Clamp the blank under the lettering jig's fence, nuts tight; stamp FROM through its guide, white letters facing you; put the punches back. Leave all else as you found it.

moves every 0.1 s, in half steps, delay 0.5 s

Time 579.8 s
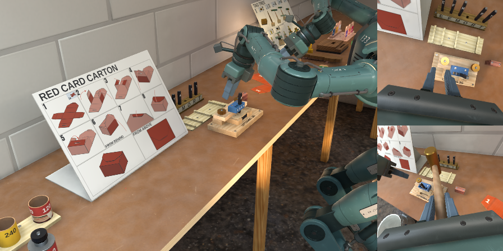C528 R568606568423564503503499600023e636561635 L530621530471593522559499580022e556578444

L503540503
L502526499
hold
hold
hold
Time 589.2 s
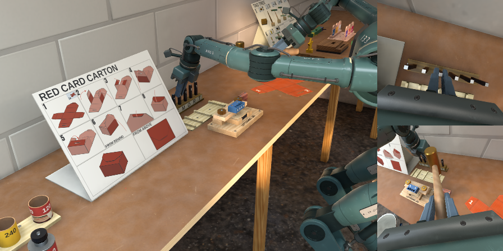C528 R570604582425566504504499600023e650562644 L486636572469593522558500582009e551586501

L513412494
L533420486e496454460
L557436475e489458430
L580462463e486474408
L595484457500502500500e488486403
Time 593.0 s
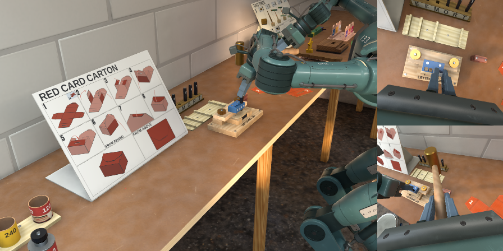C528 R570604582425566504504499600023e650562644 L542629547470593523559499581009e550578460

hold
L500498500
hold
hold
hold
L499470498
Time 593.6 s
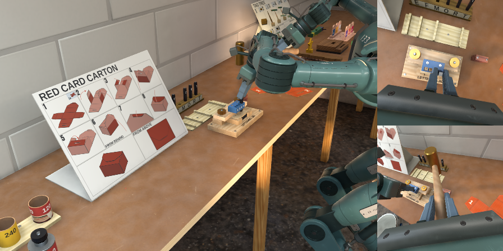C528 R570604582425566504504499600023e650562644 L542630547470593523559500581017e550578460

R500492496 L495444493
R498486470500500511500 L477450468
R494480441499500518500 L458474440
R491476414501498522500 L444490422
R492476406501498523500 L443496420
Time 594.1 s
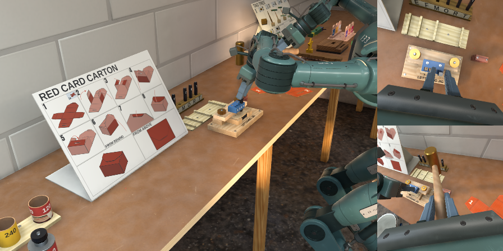C528 R570604582425566504504499600023e650562644 L542630547470593523559499581023e550577460

R490474402500498524500 L452500429e526508440
R491474404500498524500 L463502444
R491476414501498522500e442476423 L477500468
R494480431499498518500
R497486462499498513500
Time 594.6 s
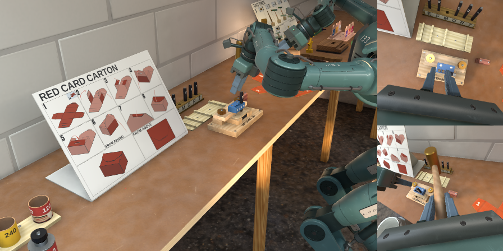C528 R569602572420560504504499600023e641560638 L534621537470593523559499581023e554577449

hold
hold
hold
R511648500500502454500
R523770499498502416500
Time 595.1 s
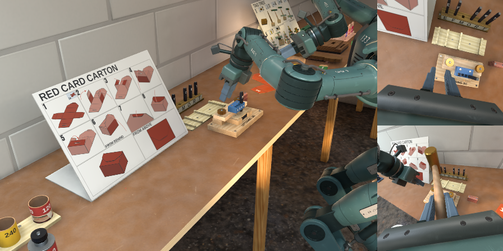C528 R566597548412547503504499600023e624554619 L526621525470593523559499581023e558578439

R525702498
R511530500500500491500
R504468500500498504500
hold
R500496500500500504500
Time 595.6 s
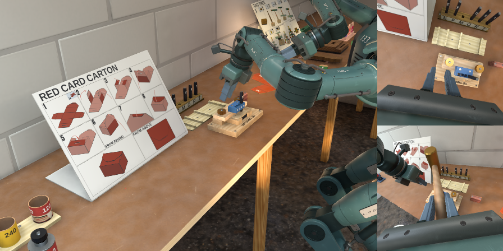C528 R566605547416554503504500600023e621558617 L526620525470593523559499581023e558578439

hold
hold
R498470501500500511500
R496442500500500520500
R494424501500500526500
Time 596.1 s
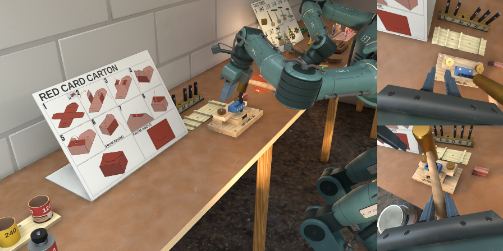C528 R569628546432573502503500600023e616568617 L526621525470593523559499581023e558578439

R495426509502500525500
R497438534501500517500
R499450564 L503498503
R505466587 L517498523
R508472594502502504500 L533498545
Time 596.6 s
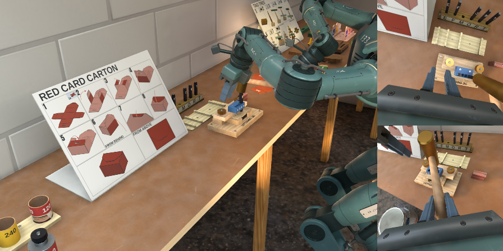C528 R569622546427569503503500600023e617565617 L526621525470593523559499581023e558578439

R509474596503502501500 L543500560
R508474593500502500500 L548500564
R507476582 L549498568e479480562
R506480565501500502500 L548500564
R504486535502500504500 L536514548
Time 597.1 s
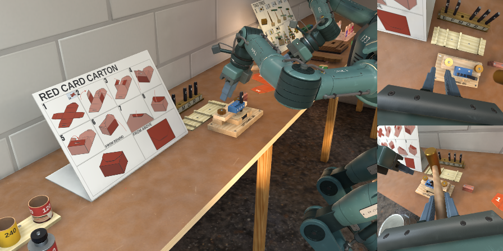C528 R568609558421562502503500600023e629560628 L527621527470593523559499581023e558578440

L521532528
R499494498 L509542511
L503540503
R500492500 L502526499
hold
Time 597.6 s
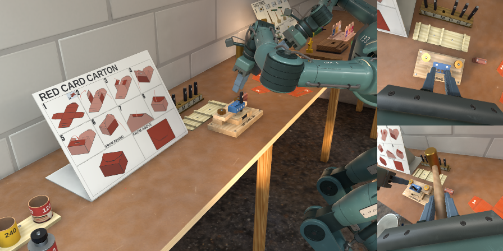C528 R571604580424565502503500600023e649562644 L539621543470593522559500581023e552574456

hold
L500500500
hold
hold
hold
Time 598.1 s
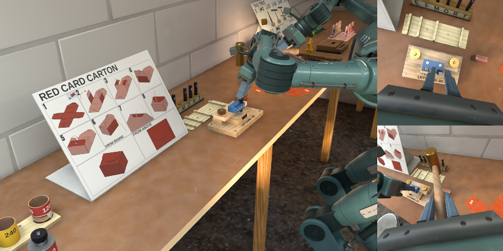C528 R571604582424565503503500600023e651562645 L542630547470593522559500581023e550578460

R499494498
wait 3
R502494499 L502498499500500500485
hold
hold
L500500500
hold
hold
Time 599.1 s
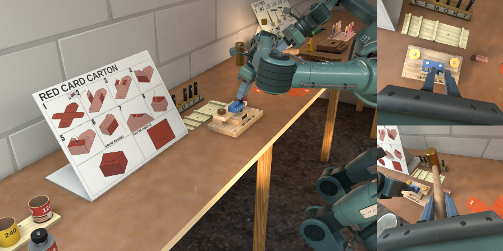C528 R570604582424565503503500600023e650562644 L542630547470593523559499581023e550578460

L500500500500500500497
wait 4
L498500501
hold
hold
R492504501501510506500 L498472501
R482516504501520506500 L498442501
R477524503501526506500 L493424503
R477524503501526506500 L482426508e505466507
R477526503500528504500 L453448523e501476517
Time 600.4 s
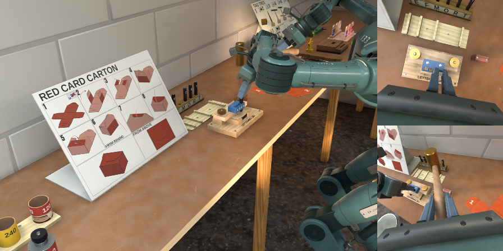C528 R570604582424565503503500600023e650562644 L542630547471593522559499581008e550578460

R477528503500528504500 L425476533e496492530
R475538502501528506500 L408496540e492504543
R476544500501528506500 L405498542e492504552
R479558496502526505500 L407498541e494506555
R481566495502524505500e447534458 L407498541e496506561
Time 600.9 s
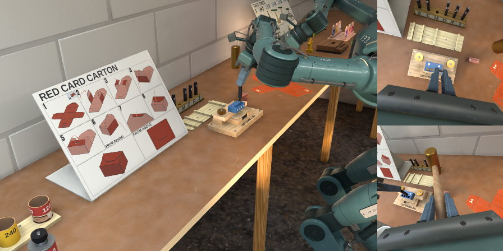C528 R566609583425564516521499598023e641563640 L540616548471593522559499581008e551572461

R482572495502522504500e452538460 L407500541e497508569
R482566495500520504500 L407500543501498502500e502504580
R491554495502512504500 L411500541
R497538497 L416502539
R499526498 L434514529
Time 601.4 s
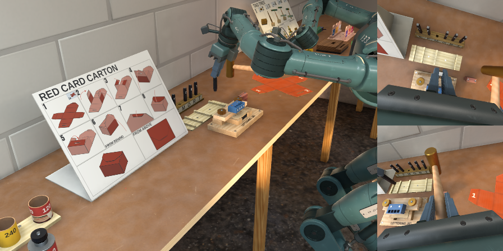C528 R559622583432564536546500589023e626569630 L517613558471593522559499581008e549572472

R501526497 L452532521
R502520499 L473544512
R502514499503500503500 L490546507
R500504500 L498530501
L499514498
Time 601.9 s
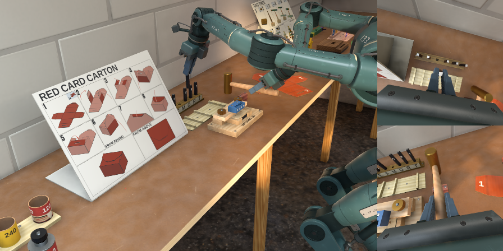C528 R556639582438565544559501581023e618579623 L493613569470593522558499581008e550574494

R502498499
hold
hold
hold
hold
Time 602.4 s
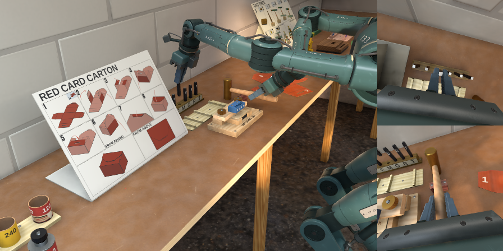C528 R556645582438564545559500581023e616582622 L486623572470593523559499581008e552580502

L503498501
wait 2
L504518498499500503500
L505538498
L504542498
L501530497
L500514500
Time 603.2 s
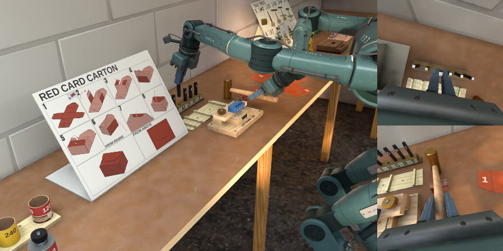C528 R556645582438564545559500581023e616582622 L487623572470593523558499581008e552580502

hold
hold
hold
R502496499502500505500
hold
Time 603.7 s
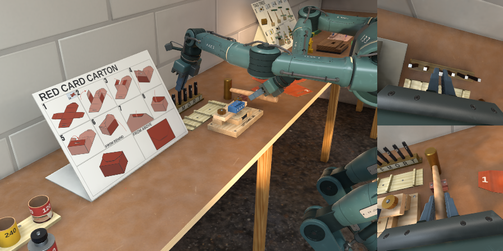C528 R556645582438564545559500581023e616582622 L487631571469592522558500581008e551584500

hold
hold
R500494500503500503519 L502510499
R498500501499500498500 L502520499
L500524500
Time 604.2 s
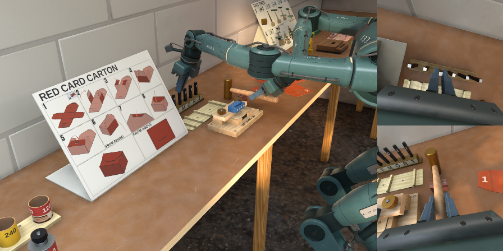C528 R556645582437563545559501581023e616582622 L487631571469592522558500581008e551584500

L500518500
L502510499
hold
L502500499500500500500
hold
hold
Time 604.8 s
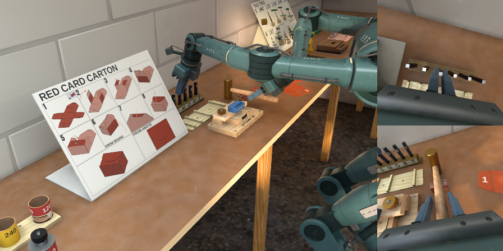C528 R556645582438564545559500581042e617582622 L487634571468592522558500581008e550586499

L500500500500500500514
hold
hold
hold
hold
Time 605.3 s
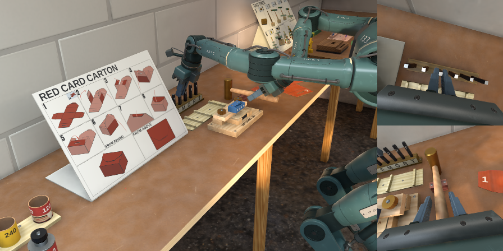C528 R556645582438564545559500581042e617582622 L487636571468592522558501581008e550586499

hold
hold
hold
hold
hold
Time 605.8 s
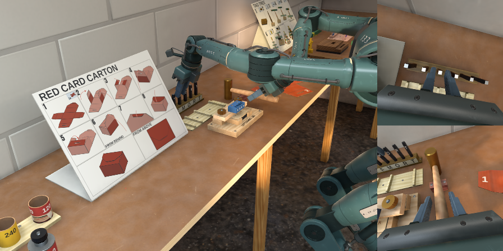C528 R556645582438564545559500581042e617582622 L487636571468592522558501581022e550586499

R505478496501500497500 L500476500
R510456493 L502450499
R517444488 L504432489
R529450481 L507434475
R549466463 L512450447
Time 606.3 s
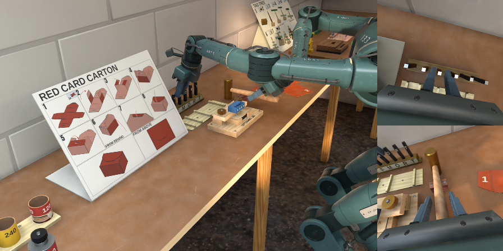C528 R556645582438564545559500581042e617582622 L487636571468592522558501581022e550586499

R569484448 L520466426e487476405
R571494447e479488461 L525476413
R559498459e482472458 L525480413501500497500
R534500479500502500500e489474470 L521484423
R512502493 L517488440
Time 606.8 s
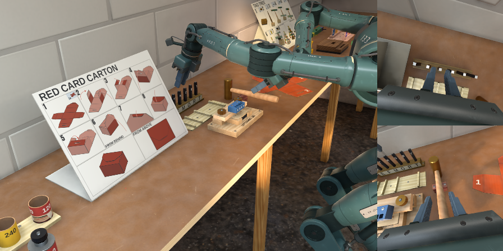C528 R560635579438565545558500581042e617577622 L488624569468592522558501581022e550581496

L510492467
hold
hold
hold
hold
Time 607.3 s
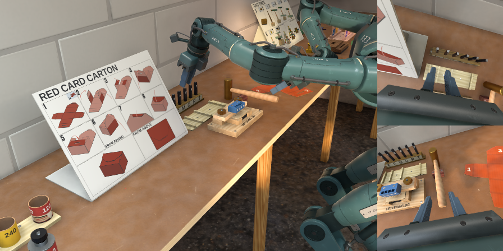C528 R575633568438564545559500581042e614572614 L494617548468592523558500581022e548577471

L500502500
R500502500
L500502500
hold
hold
